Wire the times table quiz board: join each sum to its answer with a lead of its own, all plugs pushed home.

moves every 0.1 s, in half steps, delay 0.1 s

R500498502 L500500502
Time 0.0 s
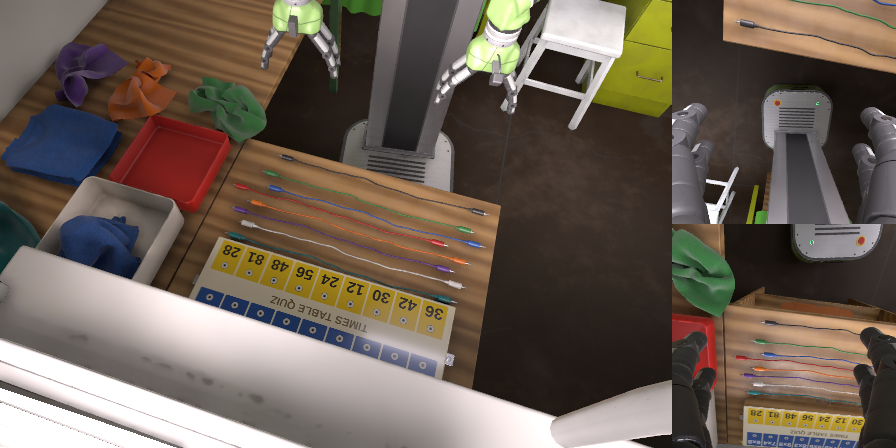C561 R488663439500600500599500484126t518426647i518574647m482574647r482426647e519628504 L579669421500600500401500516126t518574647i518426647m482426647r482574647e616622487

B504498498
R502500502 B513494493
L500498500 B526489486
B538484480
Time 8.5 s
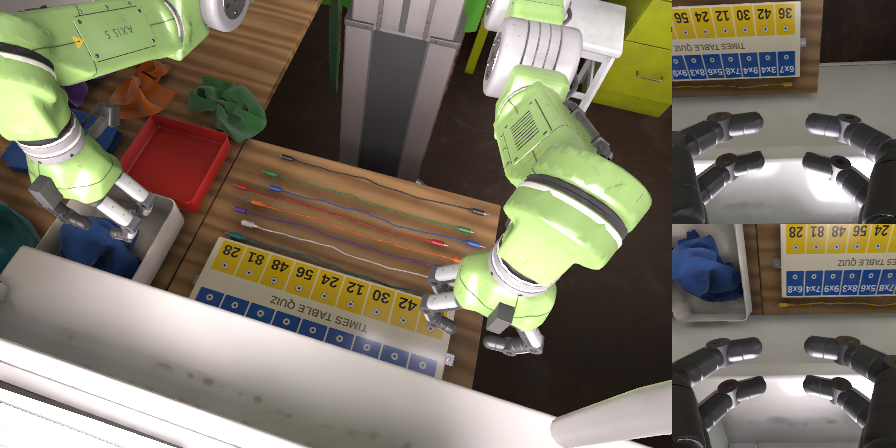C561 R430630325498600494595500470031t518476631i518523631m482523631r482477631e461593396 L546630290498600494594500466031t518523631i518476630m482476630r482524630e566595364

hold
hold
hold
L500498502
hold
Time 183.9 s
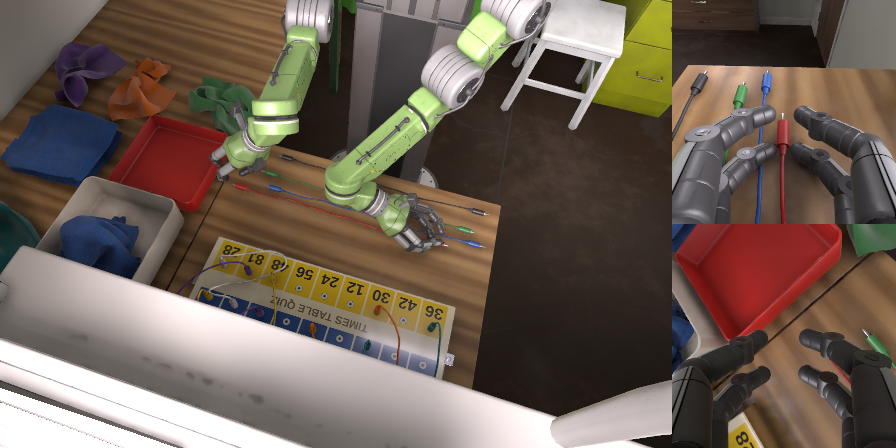C561 R449703400452586518577533554026t518479647i518521647m482521647r482479647e493655465 L564726368584547472469500405014t518516647i518485646m482486646r482514646e565659425

L502502502r500503501
Lt500497500i500502500m500500501r500499501
Lt500495500i500504500m500503501r500497501
Lt500495500m500504501r500496501
Lt500495500i500504500m500505500r500495500
Lt500495500i500504500m500506499r500494499
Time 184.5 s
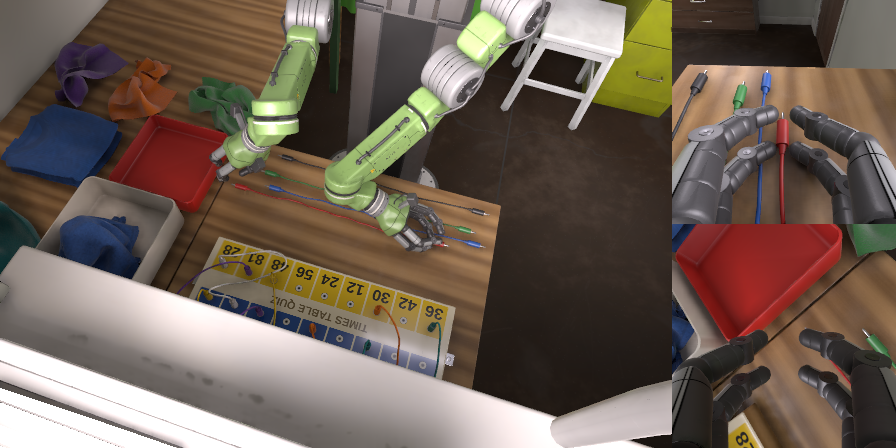C561 R449703400452586518577533554026t518479647i518521647m482521647r482479647e493655465 L563726368584547472468500405007t518511647i518488646m482486647r482513647e565659425

Lt500495500i500504500m500507499r500493499
Lt500495500i500504500m500507499r500494499
Lt500495500i500505500m500502499r500499500
Lt500494500i500505500
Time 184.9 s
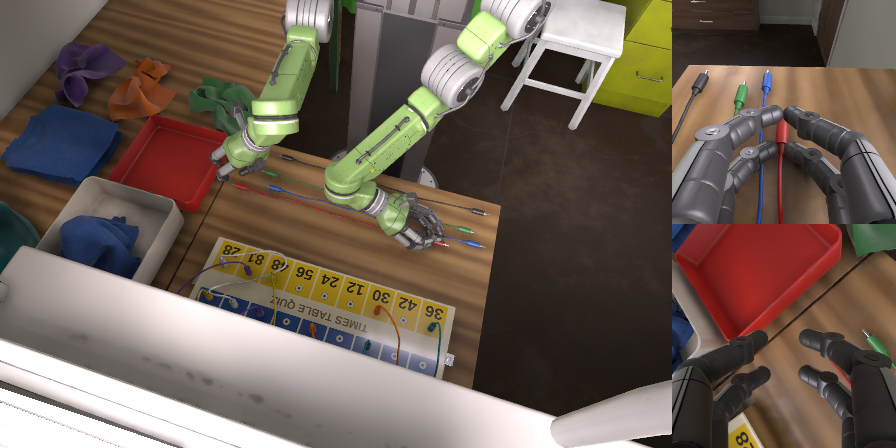C561 R449703400452586518577533554026t518479647i518521647m482521647r482479647e493655465 L563726369584547472469500405000t518506647i518492647m482488648r482508647e565659425

R502500502 L504498500i500506499
L504492502i500508499
R502502504502498502500 L502480502496498502500t500494497i500508497m500505498r500495498
R504502506 L500470502494494506500t500493496i500509495m500507497r500493497
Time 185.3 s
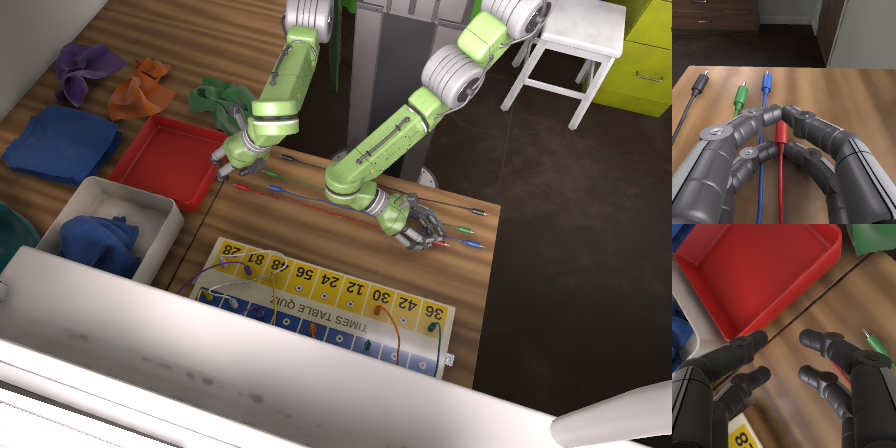C561 R449703400452586518577532554026t518479647i518521647m482521647r482479647e493655465 L564726368584547473469501405000t518504649i518492649m482487647r482508647e566659426

R505504510502498502500 L496466502493488514500i500509495
R505504510502498502500 L494466500489482523500t500493497
R504506508504498502500 L492472500484474533500m500506498
R504506508504498502500 L490478501478466539500
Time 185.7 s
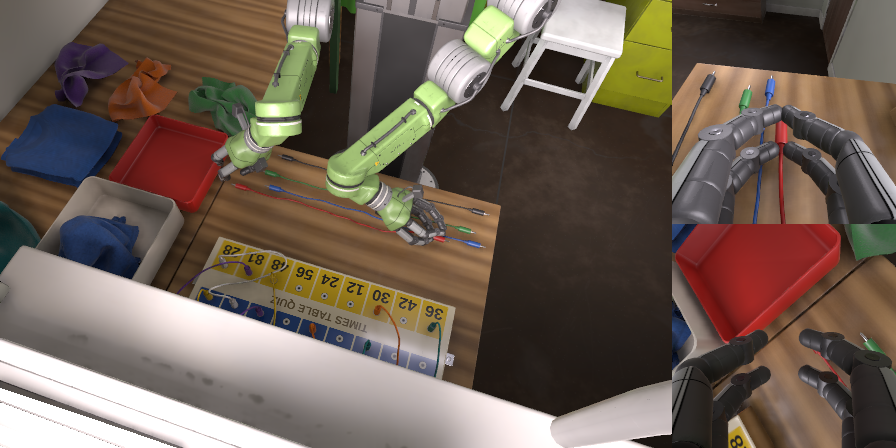C561 R449704402450585518576533556026t518479647i518521647m482521647r482479647e493656466 L563720369580554476476493403000t518503648i518492648m482488646r482507647e569657427

R504506508504498502500 L488482503477462546500
R504506508504496502500 L486482503477462546500
R504504508506494504500e500494502 L486484505477462548500
R504504508512490505500e502490498 L486484505477462548500
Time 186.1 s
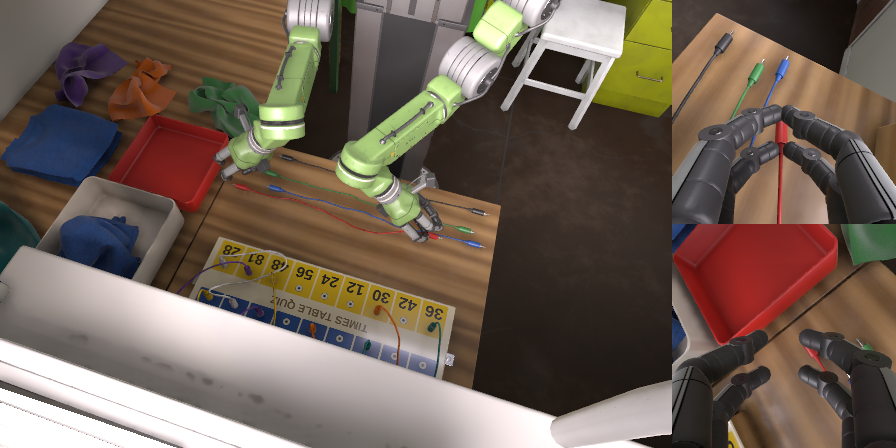C561 R450706403449583520575532559026t518479647i518521647m482521647r482479647e493656466 L560716369565574484506474404000t518503648i518492648m482489646r482507647e575657430

R506504506521484511500 L484486505477462548500e534510526
R508506505529478514500 L484486505479464545500
R508508504537472520500 L482488503479464545500
R508510504543468521500 L484490503479464543500
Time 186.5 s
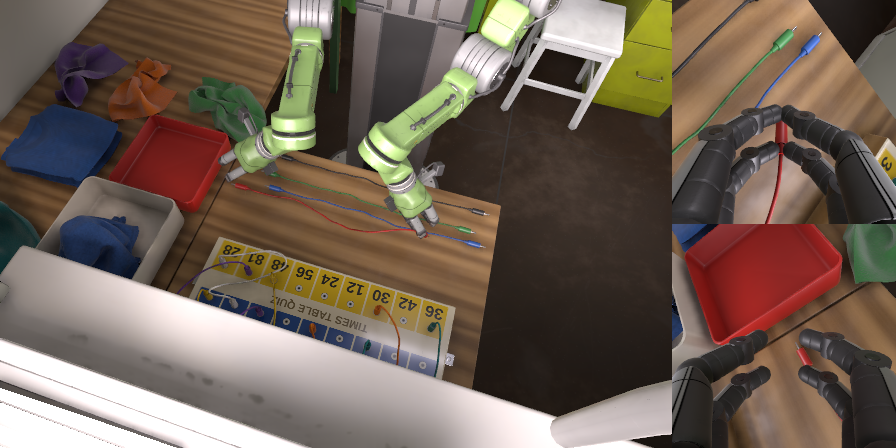C561 R451707404441576525566528570026t518479647i518521647m482521647r482479647e494654465 L555714370541590485541467415000t518503648i518492648m482489646r482507647e582660435

R508512504545466521500 L486490505480470537500
R508516505543468521500 L488492505486476529500
R508524505535472518500 L492494504491486519500
R506526506527478512500 L496498502495492510500
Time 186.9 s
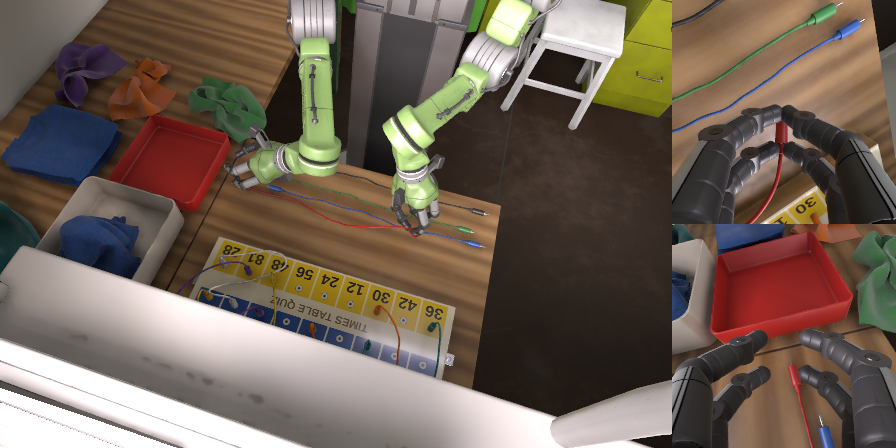C561 R452709405424557531544510589026t518479647i518521647m482521647r482479647e495654460 L552712370520596479567471432000t518503648i518492648m482489646r482507647e588663442

R504524504516486507500
R502520504508494505500
R500512502502498502500
L500498502
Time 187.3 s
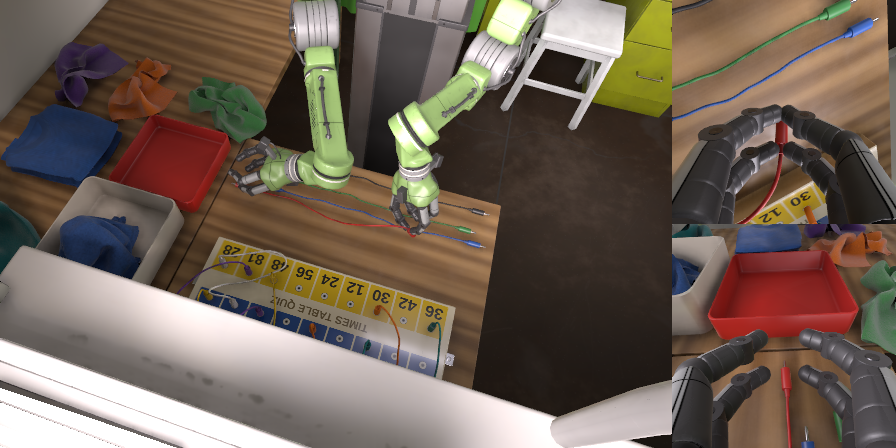C561 R452714405417547529533500594026t518479647i518521647m482521647r482479647e496656458 L551712370516596477571473435000t518503648i518492648m482489646r482507647e589664443

hold
L500498502
hold
hold
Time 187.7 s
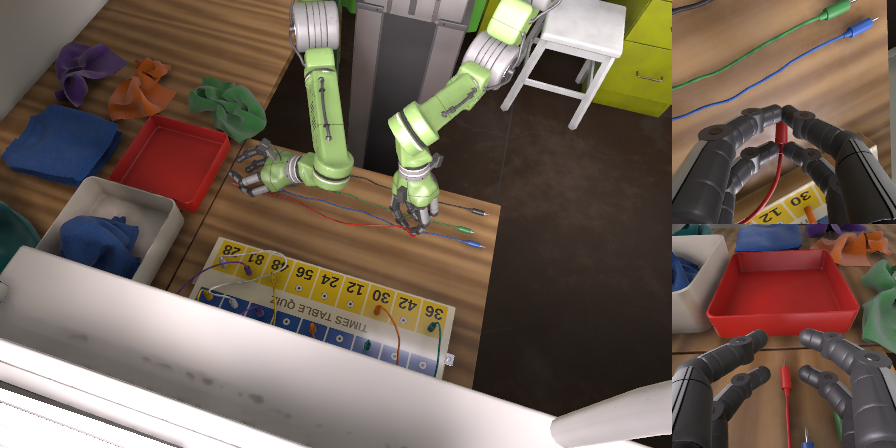C561 R452714405416547529533500594026t518479647i518521647m482521647r482479647e496656458 L551712370516596477570473435000t518503648i518492648m482489646r482507647e589664443

R502510502500498500500t500505500i500495500m500496500r500504500
R502524504500494500500m500495500r500505500
R502536506500492500500t500502500i500498500m500499500r500501500
R502542506500492500500t500507497i500490497m500491497r500509497
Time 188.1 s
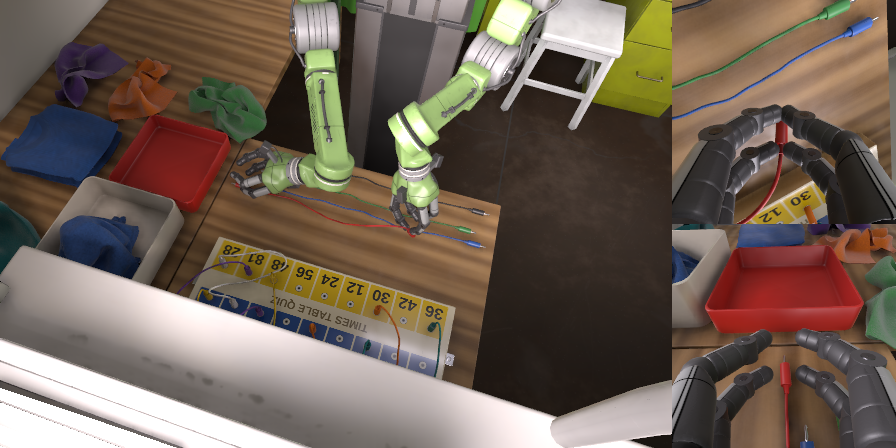C561 R453718405416547527531500595018t518483647i518517647m482517647r482483647e496657458 L551712370516596477570473435000t518503648i518492648m482489646r482507647e589664443

R502540504t500501500i500498500m500498500r500502500
R500534502
R500524502t500498501i500503501
R500514502
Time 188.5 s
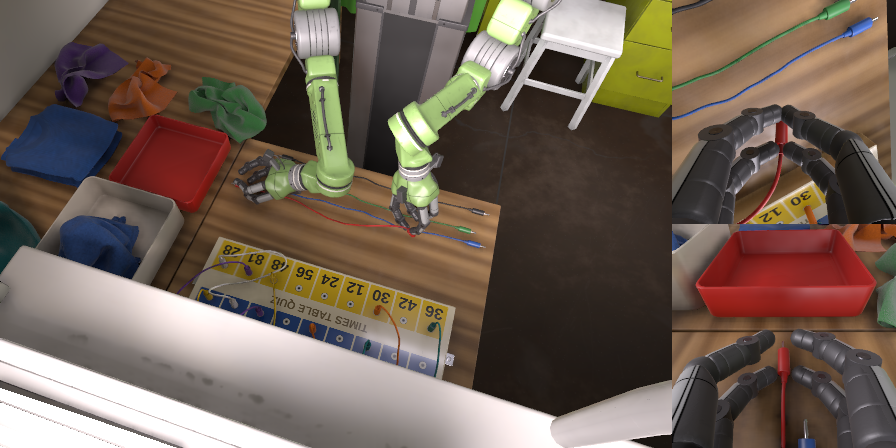C561 R453726406415546525528500596013t518485647i518514646m482515646r482485646e496660457 L551712370516596477570472435000t518503648i518492648m482489646r482507647e589664443

hold
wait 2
Rr500498501
hold
Rt500504500i500496500m500496500r500503500
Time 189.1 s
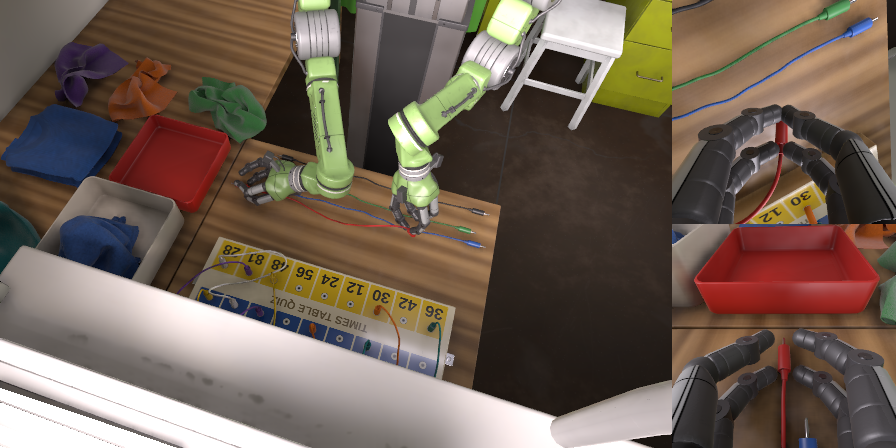C561 R453726406415546525528500596015t518485647i518515647m482516647r482485646e496660457 L551712370516596477570472435000t518503648i518492648m482489646r482507647e589664443

Rt500505500i500495500m500495500r500504500
Rt500505500i500495500r500505500
R500504502t500505500i500495500m500494500r500505500
Rt500505500i500495500m500493499r500505500
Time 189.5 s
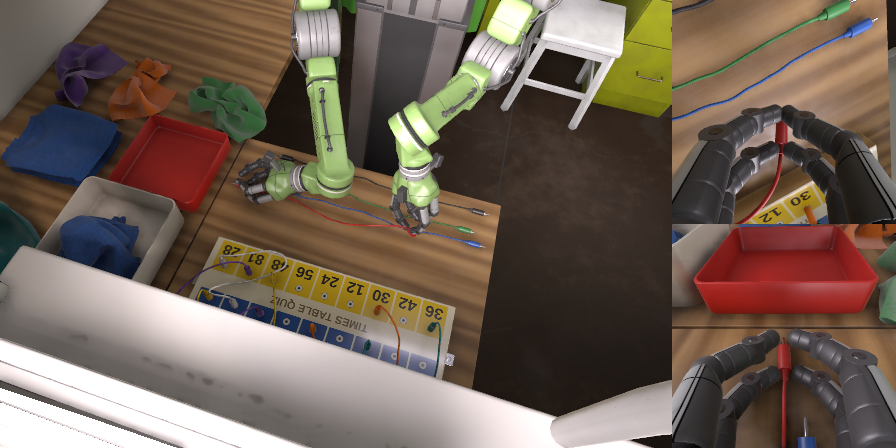C561 R453726406415546525528500596005t518490647i518511647m482514647r482489647e496660457 L551712370516596477570473435000t518503648i518492648m482489646r482507647e589664443

Rt500505500i500495500r500505500
Ri500495500m500492499r500505500
Rm500492499
R498500502t500502499i500497499m500494498r500503499
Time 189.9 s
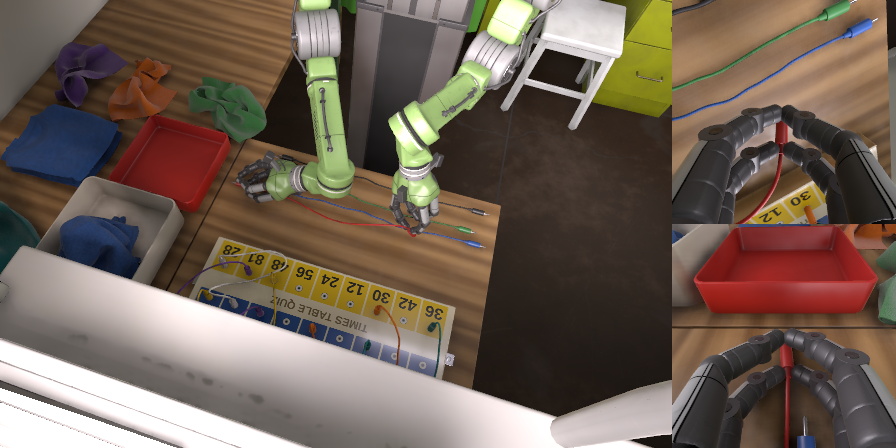C561 R453726406415546525528499596000t518494647i518507648m482514648r482493647e497660457 L551712370516596477570473435000t518503648i518492648m482489646r482507647e589664443

R498490502496500498500t500505498i500494497m500491496r500506497 L496500500
R500474500492504496500 L492500502
R504460500486510493500t500506498i500493497m500492497 L492498504
R506456504481516491500t500505498 L494498504
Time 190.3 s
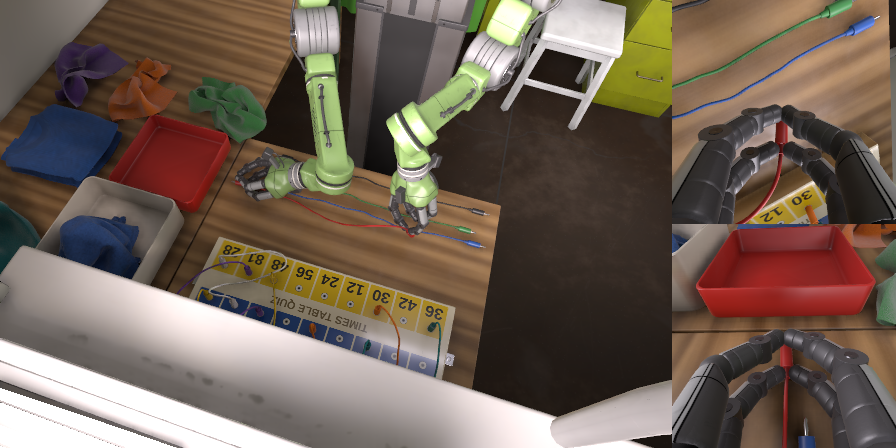C561 R453723405416549525530502596000t518495647i518507647m482512647r482494647e496660459 L550712370517596477570472435000t518503648i518492648m482489646r482507647e589664443

R506462506481516491500
R506474504486512493500
R502488500492508496500
R500496500
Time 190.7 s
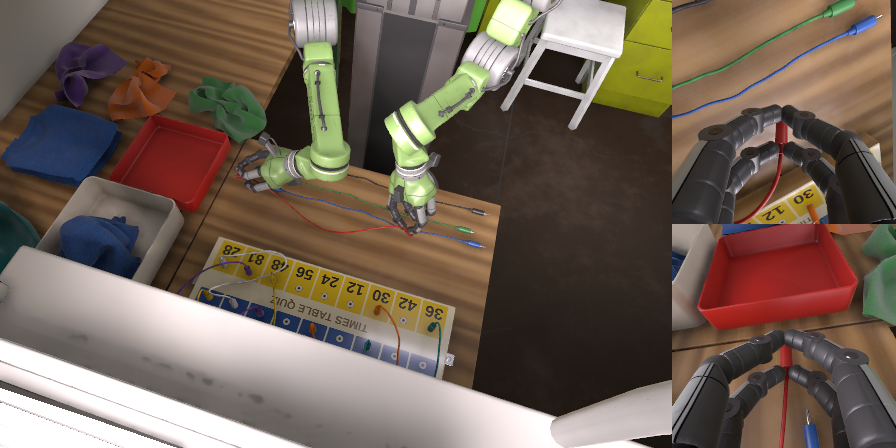C561 R454717406422557526539511592000t518495647i518507647m482512648r482493647e495657462 L549712370516596477570472435000t518503648i518492648m482489646r482507647e589664442

hold
hold
hold
hold
R500494500494504496500 L500494502498498504500
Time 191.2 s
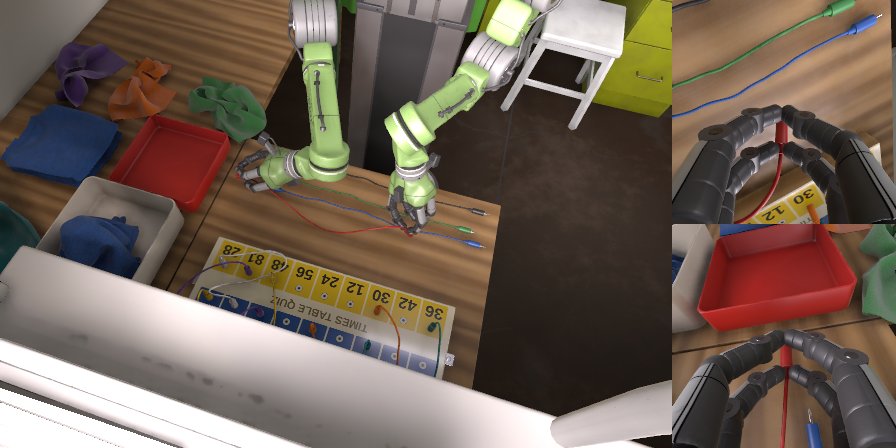C561 R454717406422557527540512591000t518495647i518507647m482512648r482493647e495657462 L549712370516596477570473435000t518503648i518492648m482489646r482507647e589664442

R500486494488508493500 L496490498496496506500
R497476488479516487500 L494484496495494508500
R497470484469524482500 L490478493493492510500
R497462480460532476500 L487470491493490514500
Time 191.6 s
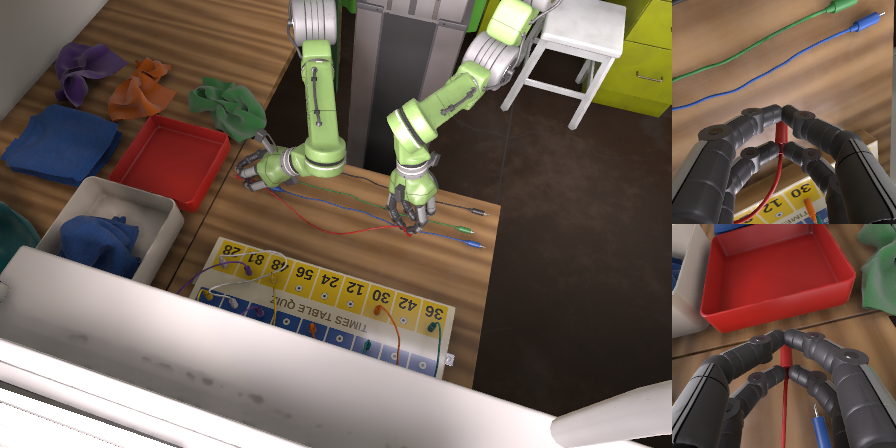C561 R454714404427563526546517587000t518495647i518507647m482512648r482493647e495656463 L549710370513596476573474437000t518503648i518492648m482489646r482507647e589664443

R497456476454536473500 L483466489491488517500
R496454474452538473500 L483466487489486519500
R496456474452538473500 L483466487489486519500
R498456474452538471500 L483466487489486519500
